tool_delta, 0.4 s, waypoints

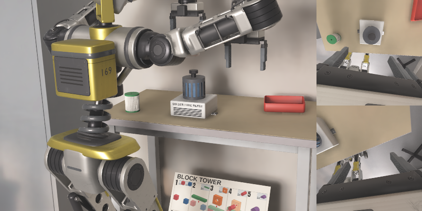R 272 302 1535, 0 100 0, 82 0 -58, 110. L 99 227 1743, 0 100 0, 82 0 -57, 110. Base. Camera 1373, -1 27 96, 100 4 0

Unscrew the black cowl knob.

R499501499500500500500 L499502500500500500500 B504500529
